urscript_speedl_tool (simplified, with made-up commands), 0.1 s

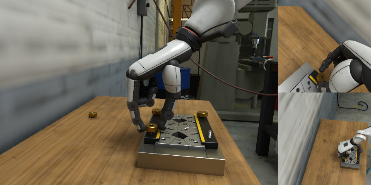R 27 167 470, -3 100 -1, -100 -3 -9, 14, tips 18 40 177, 31 89 179, 9 63 99, -14 58 88, -31 58 79. Base. Camera 243, 0 20 98, 100 -1 0

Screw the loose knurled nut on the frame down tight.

speedl(in_tool([0.000, 0.000, 0.000, 0.00, 0.00, 0.00]), a=5)
rq_move(253)
set_thumb([-0.001, 0.026, 0.004])
set_index([0.000, -0.013, 0.004])
set_middle([0.000, 0.000, 0.000])
set_ring([0.000, 0.000, 0.000])
set_little([0.000, 0.000, 0.000])
set_base([0.000, 0.000, 0.00])
